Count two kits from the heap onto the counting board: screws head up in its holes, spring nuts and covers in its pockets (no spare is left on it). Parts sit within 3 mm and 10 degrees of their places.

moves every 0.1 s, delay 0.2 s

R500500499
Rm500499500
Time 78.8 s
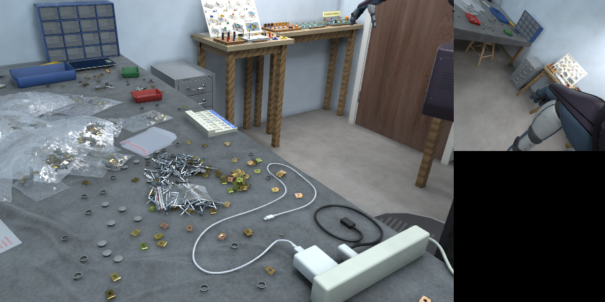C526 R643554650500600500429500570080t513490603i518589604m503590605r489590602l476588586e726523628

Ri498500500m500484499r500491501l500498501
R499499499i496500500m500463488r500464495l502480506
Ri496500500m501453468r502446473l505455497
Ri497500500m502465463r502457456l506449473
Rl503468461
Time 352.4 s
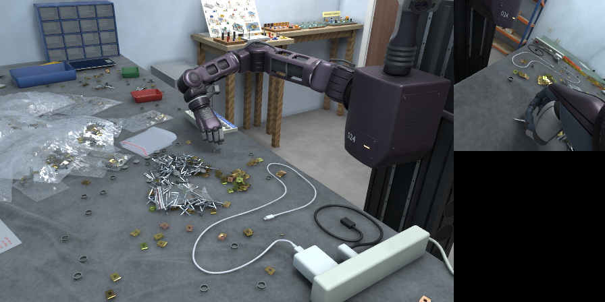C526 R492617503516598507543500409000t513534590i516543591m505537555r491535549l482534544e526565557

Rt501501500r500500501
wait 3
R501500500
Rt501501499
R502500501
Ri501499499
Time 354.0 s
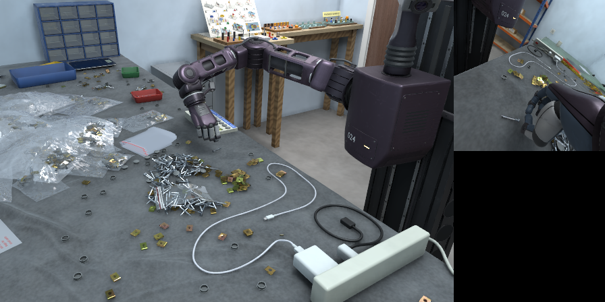C526 R488617500509599505548500412001t514529590i517548592m505537561r491535552l482533547e524563554

R501499499r500500502l500500501
Rl500500501
Rt500501500i499499499l500500501
Rr500499501l500500501
R501500500
R506501503500502500500l501500501
R510504506500503500500
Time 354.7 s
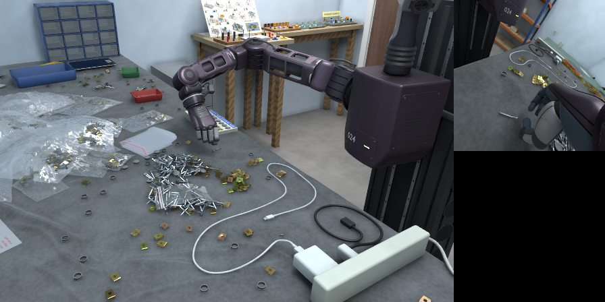C526 R488617500507600504549500413006t514526591i515552591m505537562r491534555l481533549e524563554

R511511506500504500500
R507517504500504500500
R504518502
R502514501
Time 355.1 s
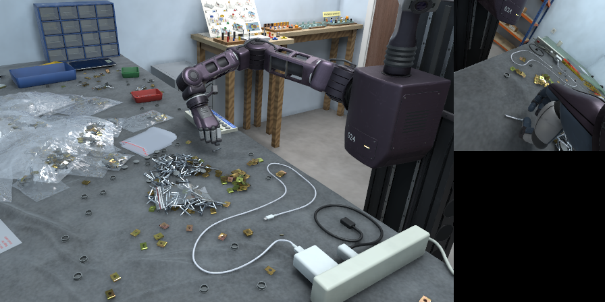C526 R491621502508600504545500411005t514527591i515552591m505537562r491534555l482533549e527565558

R501510500
R501506499
R501503499
R501501499
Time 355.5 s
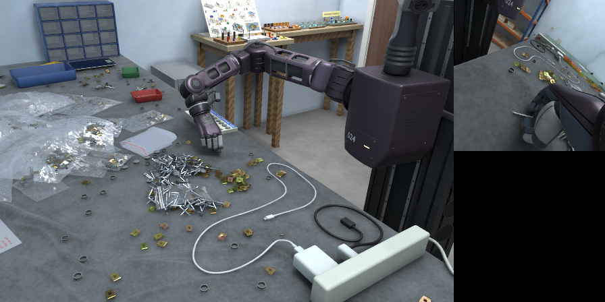C526 R492626502508600504544500410005t514527590i515552591m505537562r491534555l482533550e527567558

hold
Rt501500500
Ri500500501
Rt500504501i500496501
hold
Rt500504500i501495500
R500501500t500503500i501495500
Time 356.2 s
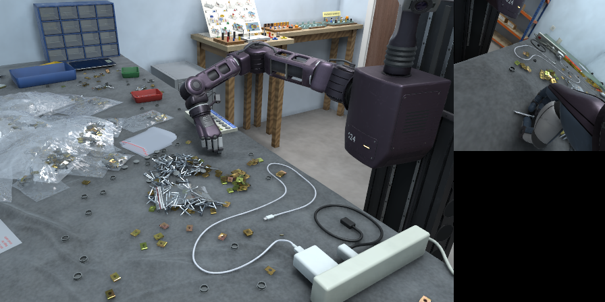C526 R492626502508600504544500410001t514529591i515550592m505537562r491534555l482533550e526567558

Rt500503500i500495500
Ri500496500
Rt500499500i499500500
Rt501501498i501498498m500500499
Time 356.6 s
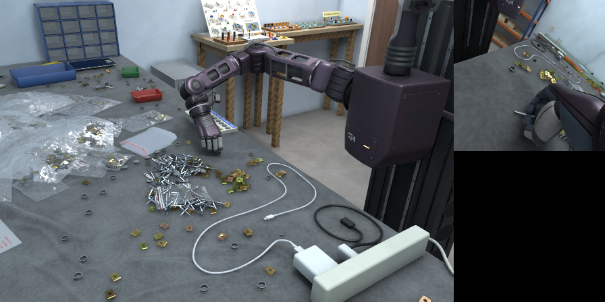C526 R492626502508600504544500410000t514532591i516545592m505537562r491534555l482533550e526567558

Rt501503498i501497498m500500498r500500498l500500498
Rm500500497
Ri500497499r500500497l500500498
Rt500504499i500496499m500500497l500500498
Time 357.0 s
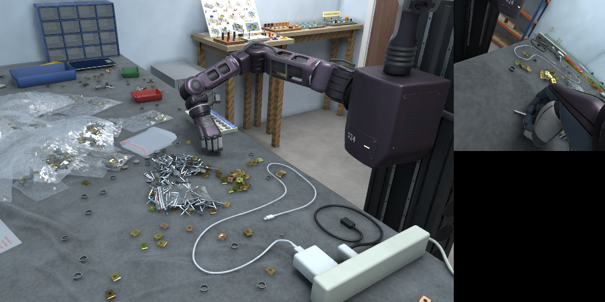C526 R491626502508600504544500410000t515532590i516544591m505537560r491534554l482533548e526567558

Rt500505498i500496498r500500498
Ri501495498m500500497r500500498l501501498
Rt501506497r500500498
hold
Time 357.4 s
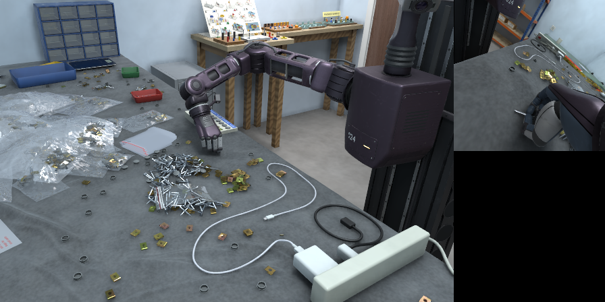C526 R492626502508600504544500410000t514532590i516544591m505537557r492534551l482534546e526567558

R499497499t501505498m500500498r500500498l500500498
R498493498m500500498
R496488497t501504498i501496498m500500498r500501498e498492496
R495483496m500501498l500501499
R494479496
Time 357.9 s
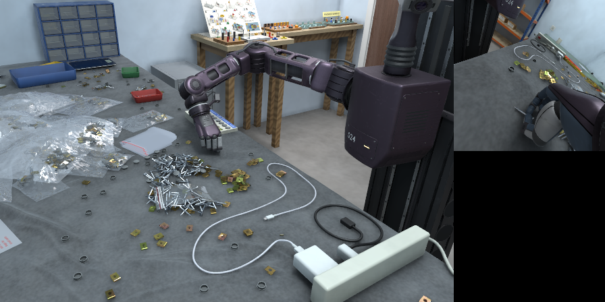C526 R491624502508600504544500410000t515533590i516544592m505537554r492534549l482534544e526566557

R493477495r500501499
R495484496
R498492498
hold
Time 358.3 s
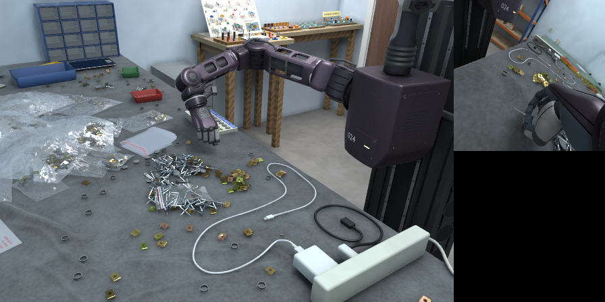C526 R488617500508600504544500410000t515532590i517544592m505538553r492535548l482535543e525563555

Rm500500501l500500501
Ri500497498
R501497499t501503499r500500501
R501493500
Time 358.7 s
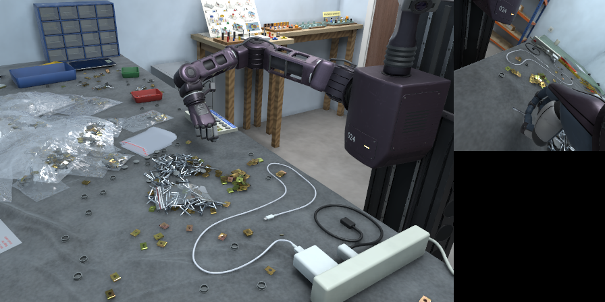C526 R488616500508600504544500410000t515532590i517544592m505538553r492535547l482535543e525563555

R500487501499502504500
R500482503497506508500
R499478510495509512500
R496476520494511514500t500504498i500496498
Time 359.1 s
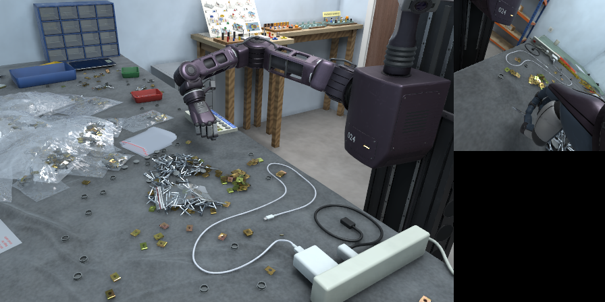C526 R488613501505600503543500410000t515532590i517544592m505538554r492535548l482535544e527562558

R492480531494512516500
R489487540495512516500
R487494546496512516500
R486498548496511516500
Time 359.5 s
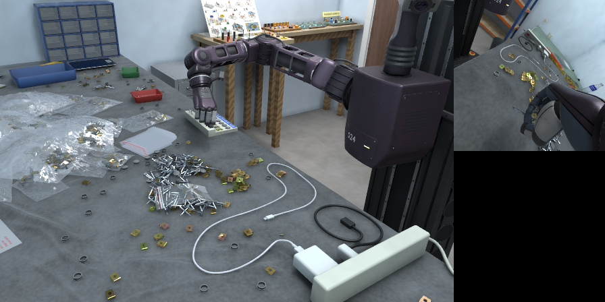C526 R485605509486599496529500404000t515532590i516544592m505538554r492535548l482535544e538564569

R486500548497511517500
R486500547498512517500
R486500547498512517500
R486500547499512516500
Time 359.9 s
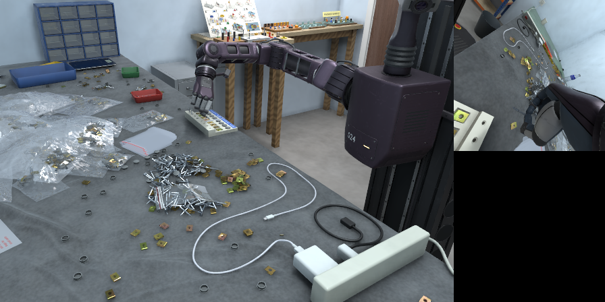C526 R478604530462592496512500401000t515532590i516544592m505538554r492535548l482535544e551571577

R486501547500512517500
R487502544500512517500e523516508
R489504539501512517500e521518506
R491508531501511517500
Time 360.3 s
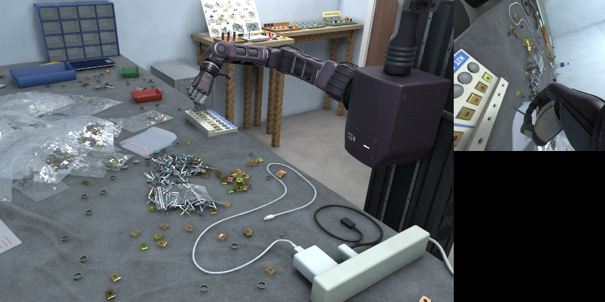C526 R473604548442582502496500400000t515532590i516544592m505538554r492535548l482535544e560577581

R493510522502512517500
R496514514503512516500
R498513507504512516500
R500512503504512516500
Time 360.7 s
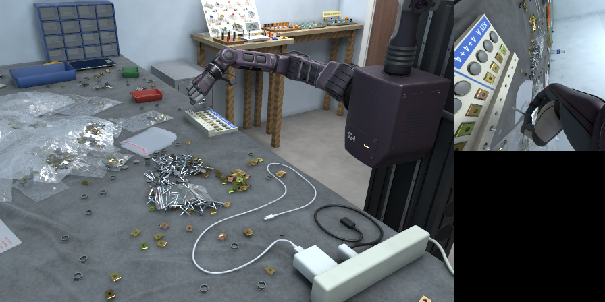C526 R469607558427567514481500402000t515532590i516544592m505538554r492535548l482535544e569584583

R501507500503509514500
R501503498502505508500
R501501498
hold
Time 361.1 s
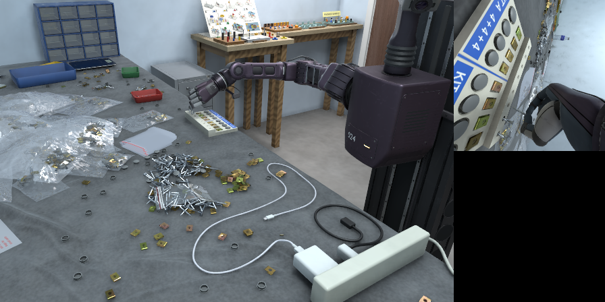C526 R469610560420553526469500405000t515532590i516544592m505538554r492535548l482535544e575587584

hold
hold
hold
R499499499
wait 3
